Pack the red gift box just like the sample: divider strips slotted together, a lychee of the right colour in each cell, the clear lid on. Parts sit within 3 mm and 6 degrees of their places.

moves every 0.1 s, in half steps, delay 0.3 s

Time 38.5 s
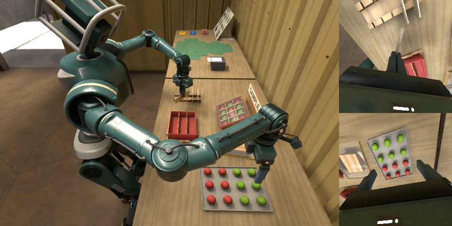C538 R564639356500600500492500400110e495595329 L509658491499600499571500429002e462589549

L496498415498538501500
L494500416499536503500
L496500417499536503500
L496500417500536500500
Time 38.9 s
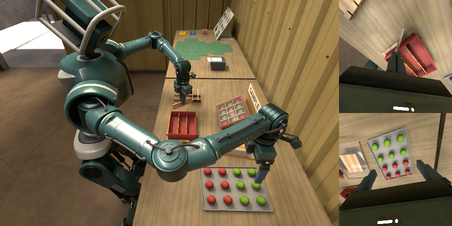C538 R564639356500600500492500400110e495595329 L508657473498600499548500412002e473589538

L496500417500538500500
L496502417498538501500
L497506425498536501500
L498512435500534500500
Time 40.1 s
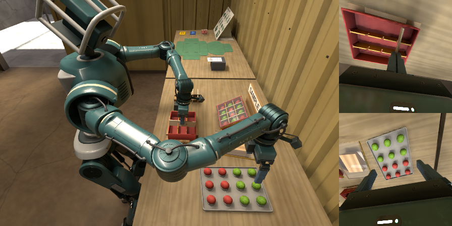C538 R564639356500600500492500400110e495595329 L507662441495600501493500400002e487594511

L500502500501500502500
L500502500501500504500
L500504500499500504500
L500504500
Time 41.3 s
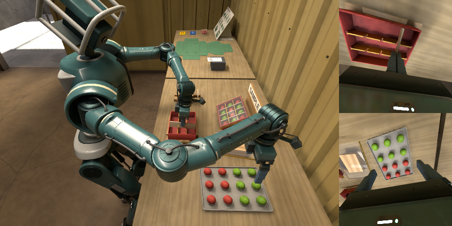C538 R564639356500600500492500400110e495595329 L507665441493600501493500400002e488596510

L500504500501500496500
L499504498499500496500
L498504501499500496500
L498504501499500496500
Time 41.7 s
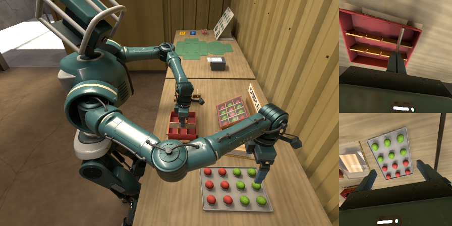C538 R564639356500600500492500400110e495595329 L507666441496600501493500400002e487596510

L498504501499500496500e500494500
L498504501
L500506500501500497500
L500510500
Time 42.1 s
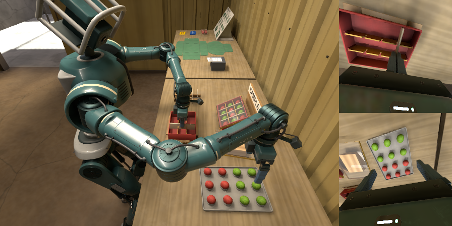C538 R564639356500600500492500400110e495595329 L507667441499600500493500400002e487596511

L499512498
L500512500
L500510500
L500510500
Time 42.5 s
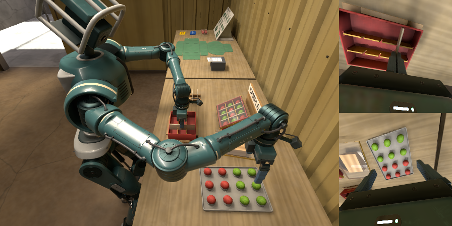C538 R564639356500600500492500400110e495595329 L507669441500600500493500400002e487596510

L500512500
L500512500
L500512500
L500512500
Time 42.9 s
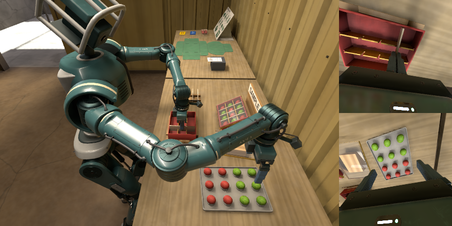C538 R564639356500600500492500400110e495595329 L507671441500600500493500400002e487597510

L500510500
L500510500
L500512500
L500510500
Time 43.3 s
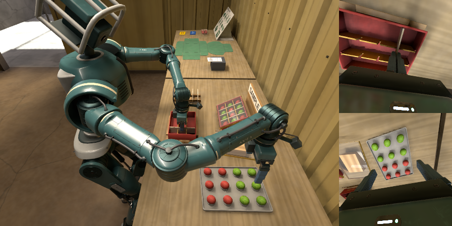C538 R564639356500600500492500400110e495595329 L507673441500600501493500400002e487599510

L500506500
L500500500
hold
hold
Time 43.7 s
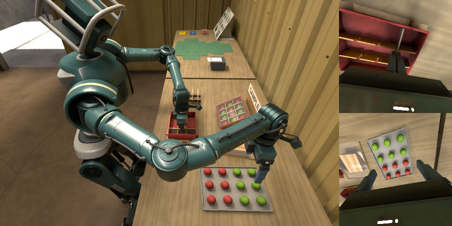C538 R564639356500600500492500400110e495595329 L507675441500600500493500400002e487600510

hold
hold
hold
L500500500500500500518
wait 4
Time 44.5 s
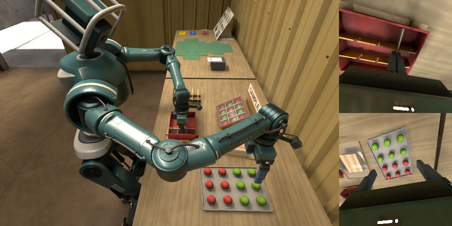C538 R564639356500600500492500400110e495595329 L507675441500600500493500400010e487600510

hold
L500492500
L500472500
L501454502500492500500
L502442508500478500500
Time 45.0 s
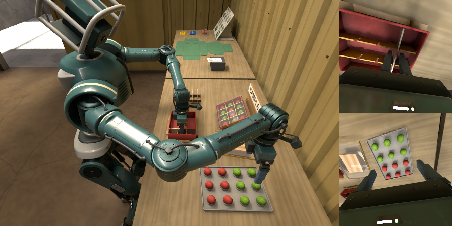C538 R564639356500600500492500400110e495595329 L507674441500600500493500400020e487599510

L504442520500468500500
L509450533500466500500
L513464546501464502500
L516478562501462502500
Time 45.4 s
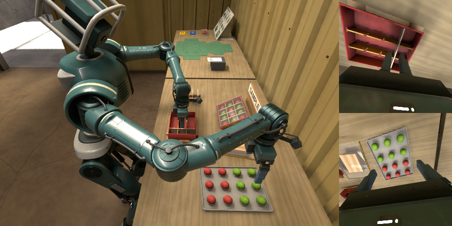C538 R564639356500600500492500400110e495595329 L507663443501600500506500400020e487593513

L518490574500464500500
L520496582500464500500
L521500584500464500500
L521502584500464500500
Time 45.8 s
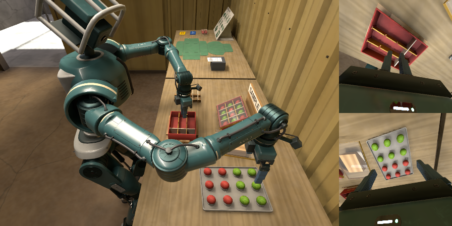C538 R564639356500600500492500400110e495595329 L510657455500600500533500406020e482590524

L521502584500464500500
L521500586500462500500
L521500586500462500500
L523500585501464502500
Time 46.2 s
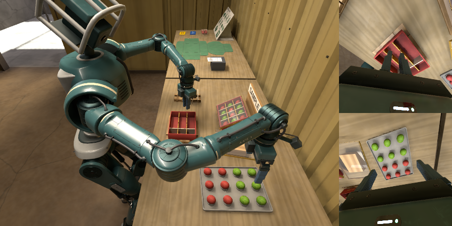C538 R564639356500600500492500400110e495595329 L515657473500600500557499418020e475590536

L521502586503464501500e469496533
L521500584502464499500e469490527
L521500584500464500500
L521500586500462500500
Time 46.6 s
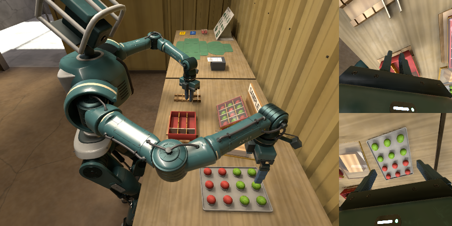C538 R564639356500600500492500400110e495595329 L519657492500600500577500437020e467590544

L523502585502462499500
L523502583502464499500
L518508574500464500500
L513522561500464500500
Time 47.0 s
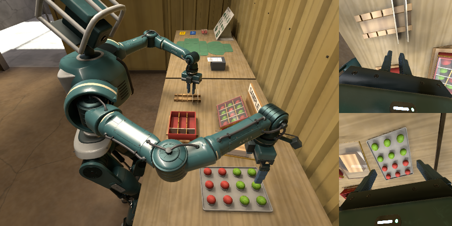C538 R564639356500600500492500400110e495595329 L523658510500600500592500461020e461590550

L511534541502468499500
L507536523502476499500
L503528510500486500500
L499514503500494500500
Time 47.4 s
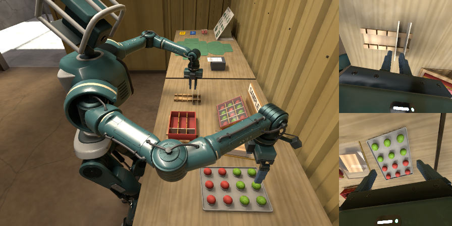C538 R564639356500600500492500400110e495595329 L526662523500600500599500486020e459592551

hold
hold
L501512497
L499526498499500498500
